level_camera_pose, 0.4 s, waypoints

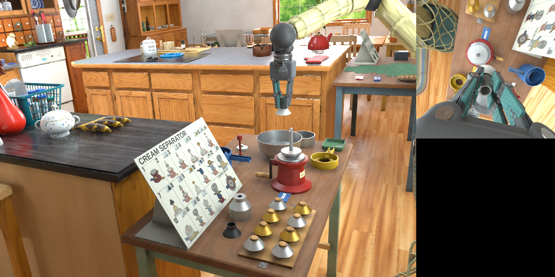R 243 357 1328, 0 100 1, -90 0 44, 18. Base. Camera 668, -2 34 94, 100 7 0
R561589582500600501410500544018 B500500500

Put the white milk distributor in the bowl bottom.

R566600572501600500410500544009
